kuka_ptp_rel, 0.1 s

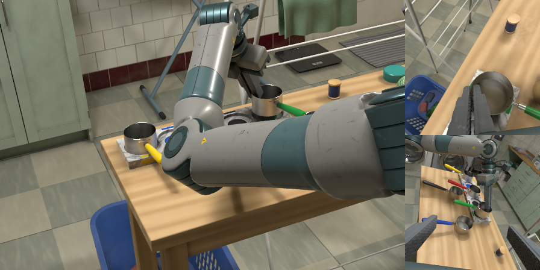R joints 38 47 -20 134 -102 71 -16, 548 -143 251, 45 74 -51, 89 -35 28, 128. L joints 58 20 -41 76 -121 82 -19, 791 92 66, 30 -43 -85, -82 -57 0, 5. Torso joints 718. Camera -361 642 737, 80 -29 -52, -37 -93 -6

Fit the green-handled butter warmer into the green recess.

L: PTP_REL {A1 -0.30, A2 -0.02, A3 -0.07, A4 0.02, A5 -0.15, A6 -0.28, A7 -0.04}
L: GRIP(0.2)
